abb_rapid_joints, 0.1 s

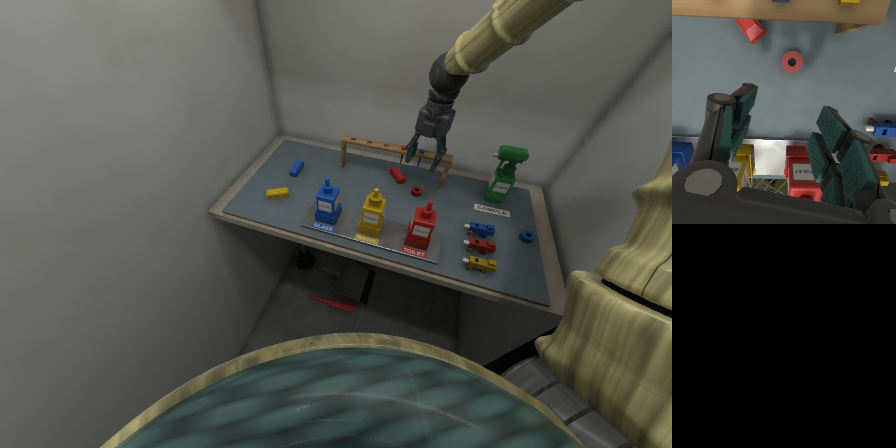R joints 150 23 -3 106 -25 -44 51, 697 -414 184, -1 1 -100, -73 -68 0, 62. Torso joints 659. Camera 126 -19 643, 63 -14 -76, -22 -97 0
MoveAbsJ [149.5,23.0,-3.4,105.8,-25.5,-44.4,51.1], vmax, fine, tool0;
g_MoveTo 62.4;
Set_torso [658.8];

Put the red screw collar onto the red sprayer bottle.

MoveAbsJ [144.5,25.8,-2.6,103.9,-29.8,-41.1,45.0], vmax, fine, tool0;
